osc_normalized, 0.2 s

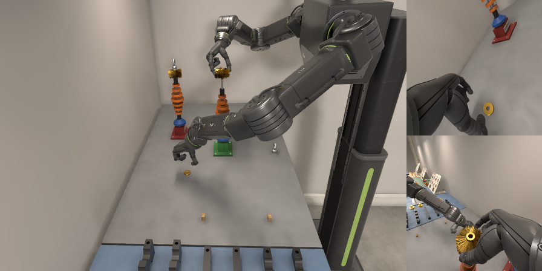R 416 -73 344, -29 50 -82, 87 50 0, 34, tips 13 7 105, 13 69 105, 6 38 52, -9 36 47, -18 35 42. L 551 94 49, 0 -1 -100, -86 50 -1, 29, tips 13 -8 93, 13 -64 92, 6 -37 62, -9 -34 56, -18 -33 50. Base. Camera 412 975 663, 7 -87 -49, -100 -5 -4

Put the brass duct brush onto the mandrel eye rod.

[0.000, 0.000, 0.000, 0.000, 0.000, 0.000, 0.53, 0.000, 0.000, 0.000, 0.000, 0.000, 0.000, 0.000, 0.000, 0.000, 0.000, 0.000, 0.000, 0.000, 0.000, 0.000, 0.000, 0.000, 0.000, 0.000, 0.000, 0.000, 0.39, 0.000, -0.018, -0.005, 0.000, 0.008, -0.001, 0.000, 0.000, 0.000, 0.000, 0.000, 0.000, 0.000, 0.000, 0.000, 0.000, 0.000, 0.000]
